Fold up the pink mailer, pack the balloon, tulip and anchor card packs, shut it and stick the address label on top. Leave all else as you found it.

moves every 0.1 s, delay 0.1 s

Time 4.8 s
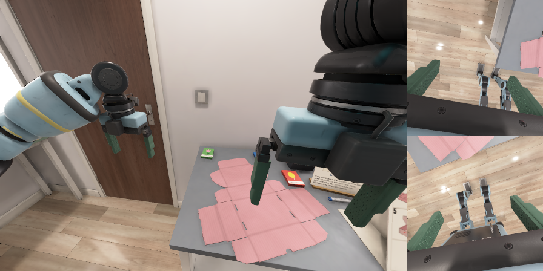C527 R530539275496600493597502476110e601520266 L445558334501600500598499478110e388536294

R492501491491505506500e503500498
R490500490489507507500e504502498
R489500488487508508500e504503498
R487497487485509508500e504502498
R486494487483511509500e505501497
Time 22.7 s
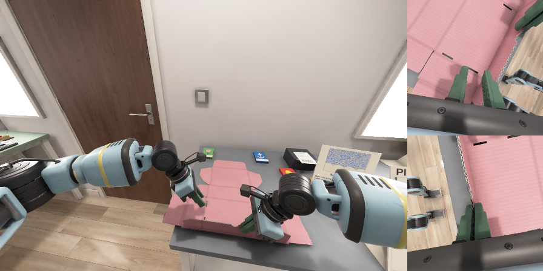C528 R525612306460591512518495598002e612543262 L493601322546589496508491401024e395554298

R492512498 L464502468508518507500
R499510499 L471506464508518508500
R501506499 L478509463507516507500
R501506499499500501500 L487507476504510504500
hold
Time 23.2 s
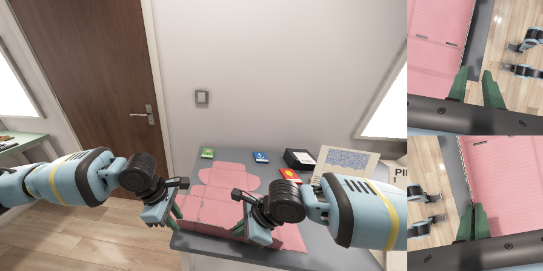C527 R523614306460591513520495598003e611544263 L479604305534594497480504402024e384553292

hold
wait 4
L501500501
hold
hold
L500501501
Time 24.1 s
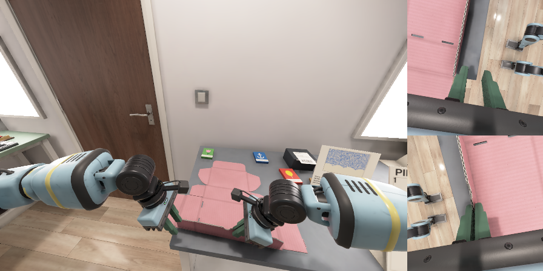C527 R523614306460591513520495598003e611544263 L479604305534594496480504402024e384553292

hold
L501507501
L503518502
L505526502e505509503
L505528501500499500500e506509503
L506520507
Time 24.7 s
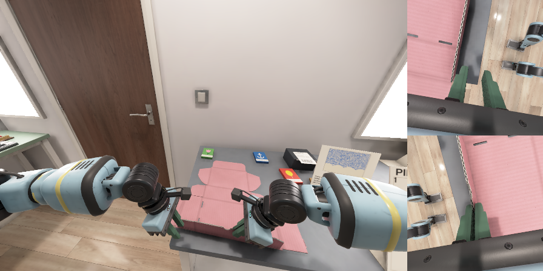C527 R523613306460591513520495598003e611544263 L481613305534594496480503402024e386556292

L506509518
L507502524500500500506
L508499523
R501506499 L512500519500500500518
L519499512
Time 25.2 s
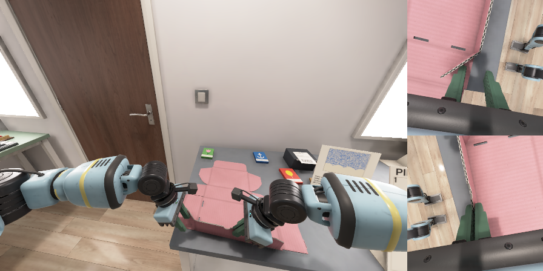C527 R523614306460591514521495598003e611544263 L485616315534594496480503402043e392558296

L524499505
L527500499
L527501493501500500486
L523501488e518499508
L515500488500500500466
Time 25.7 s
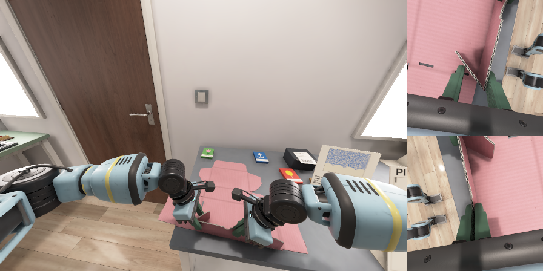C527 R523614306460590513521495598003e611544263 L499615313534594497480504402030e404559302

L506500493
L501501496
hold
R500506498499499500521
hold
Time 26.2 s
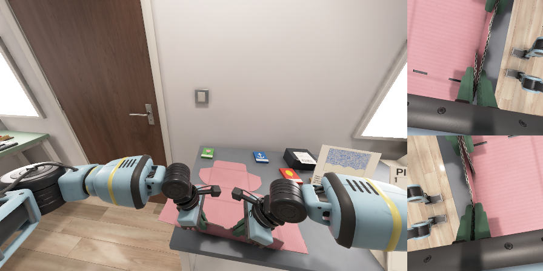C527 R523614305460591512520496598009e611544263 L500615311534594498481505402007e405558302

hold
hold
R506492499500500499500
R516478498499500496500
R525471494498500494500
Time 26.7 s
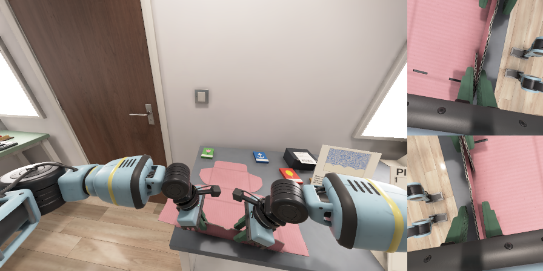C528 R526611305462592511520496598023e613542261 L500615311534594497481504402007e405558302

R530476489499499494500e517480482
R533486484e523487475
R535495481499500499500e525496471 L500500500
R537501478499500499500
R536502478
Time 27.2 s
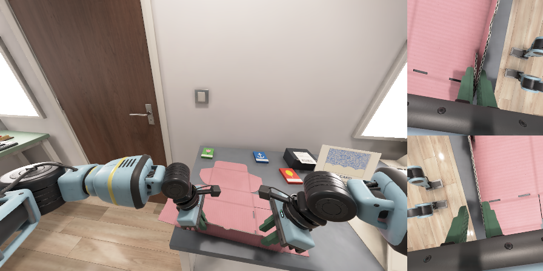C528 R544604296467594510519496598023e625537247 L500615311534594497481504402007e405559302

R526509483
R510518493
R498525500
R495528502e494510510
R497521508e493507511
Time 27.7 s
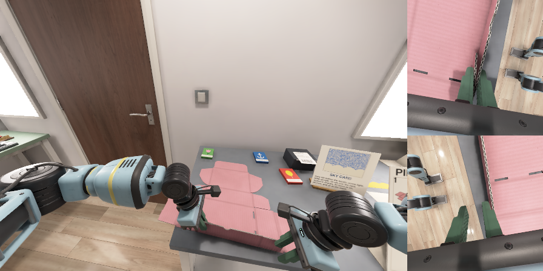C528 R550614292467594510519496598023e629542243 L500616311534594497480504402007e405559302

R501509518e493503511
R502502524500500500506e492502512
R501499525e492500512
R495499522500500500516
R488499518
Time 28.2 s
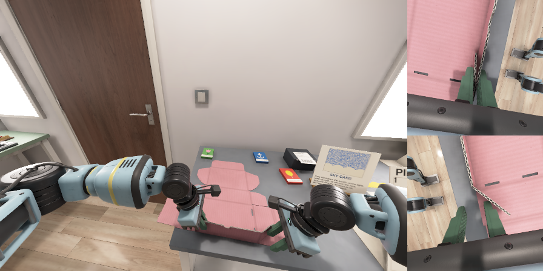C528 R549616303467594509518497598043e624543249 L500615312534594498482504402007e405558302

R480499513
R474500508
R472500502501501500486
R474500497e486497514
R481500495500500501463e492496508
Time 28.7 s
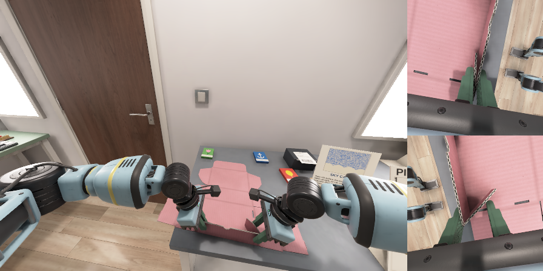C528 R537616306467594510519496598030e616543258 L500615311534594497481504402007e405558302

R491500495
hold
R500500499
R500500500500499500500 L501501499500501500523
hold
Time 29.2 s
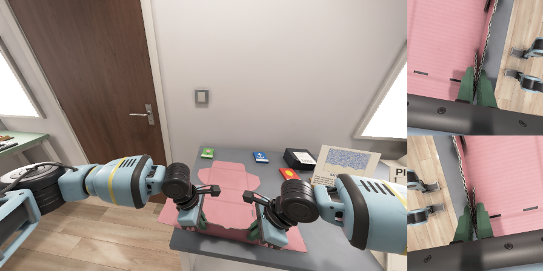C528 R534616305467594510519496598007e615543259 L500616311534594497481504402017e405559302

hold
hold
hold
hold
L496491500497495499500
L489475501491486498500
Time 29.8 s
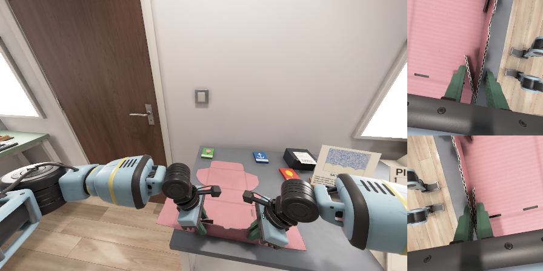C528 R534616305467594510519496598007e615543259 L499614311534594496484502401030e404558302

L484466505487480498500
L483468510486478498500
L482476519486477498520
L481484528487477498500
L480489534487478498500
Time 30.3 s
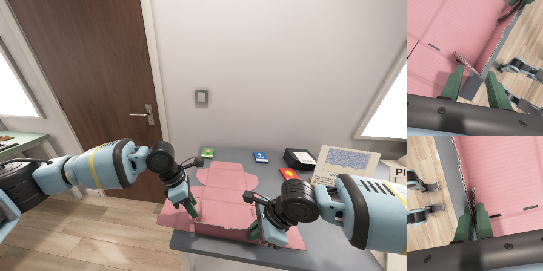C527 R534616305467594510519496598007e615543259 L490599319541590489524477406050e395554298

L480492537486478498500e494496497
L481494538486478498500
L483496538487478499500
R500490500 L486501539487477499500
R500473500 L490505540487477498500
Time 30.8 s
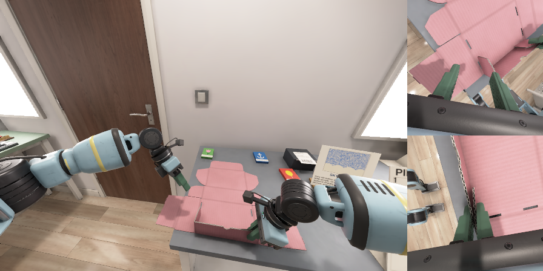C528 R534613305467594510519496598007e615542259 L480597343551585485561452437050e395554298

R500460500 L493508539487478498500
R500457500 L496511538487478498500
R500467500e501482497 L504516530487477498500e519505508
R499484500 L514524518487477499500
L516522508491483499500
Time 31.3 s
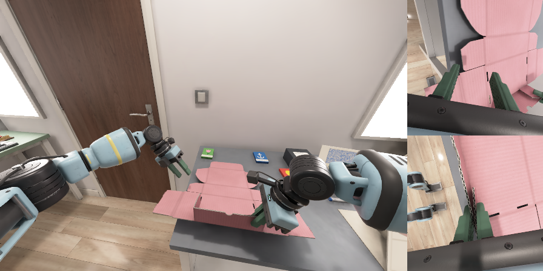C528 R534597305467594510519496598007e616533257 L482604358559580486576440477050e405558302

L509512502496492499500
hold
hold
hold
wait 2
R500500499
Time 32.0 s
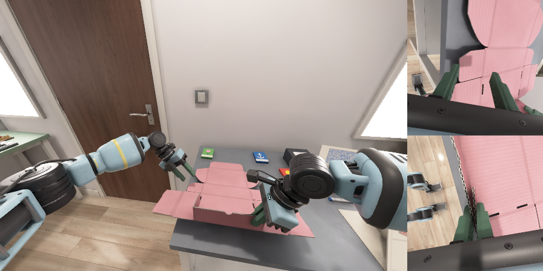C528 R534597305467594510519496598007e616533257 L484607358560579488577438484050e406559302

hold
hold
hold
L502519497
L507536494
L517534493
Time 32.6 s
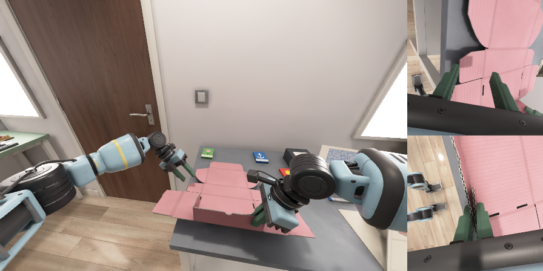C527 R534597305467594510519496598007e616534257 L484613357560579488577438484050e406564302

R500502500 L525518494
R500512499 L522506496
R500524499 L514499498500500501500
R498529500 L511495500501500504500e509490505
R499530500 L509495502502500508500
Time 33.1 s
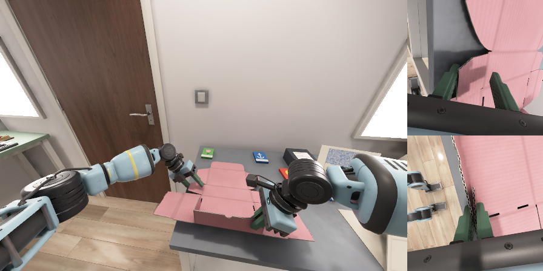C528 R534604305467594510519496598007e616538258 L494620355559580488578440484051e413565303

R500530499 L509494502502500511500
R500529498e497512504 L510494501502500515500
R500517499 L512492500504500519500
L516491499505500523500
L519494497505500525500
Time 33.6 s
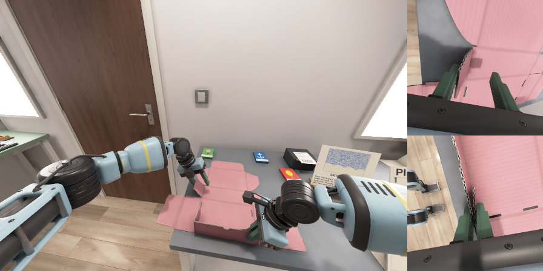C528 R534616305467594511519496598007e615543259 L500616355535593493592464482050e427554307

R500501499 L522498496505500524500
L523503496504500519500e553489497
L523508495503500513500
L521512496501500507500
L517516496
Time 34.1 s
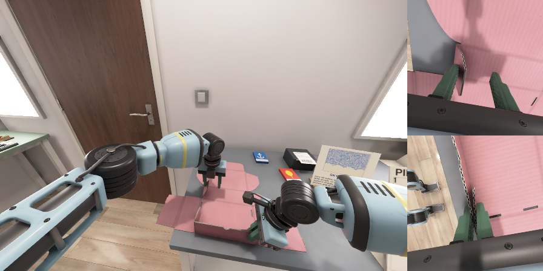C527 R534616305467594511519496598007e615543259 L513618353500600500598500480050e453551306

L511518498
L506519499
L502512499
L500504500
hold
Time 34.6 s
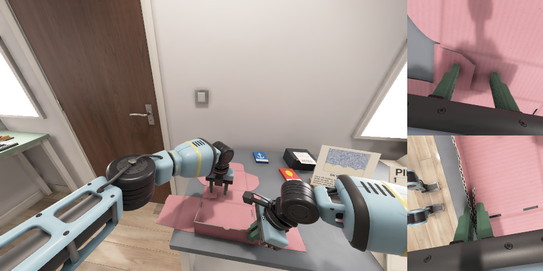C528 R534616305467594511519496598007e615543259 L516625352500600500598500480050e458555304

L499499500500500500494
L495488501
L488477503500500500488
L477481507
L470492509499500500494e472491505
